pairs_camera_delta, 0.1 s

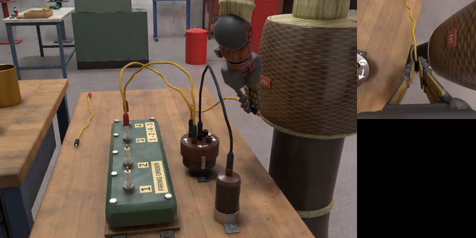R 203 -41 982, 30 55 78, 76 -63 16, 12. Base. Camera 512, 0 -92 -39

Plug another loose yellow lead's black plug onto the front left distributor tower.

position x=+3 y=+7 z=-38 rotation rx=+12.6 ry=-10.6 rz=+2.0 grip=-12 | base forward=+0 left=+0 turn_left=+0.0
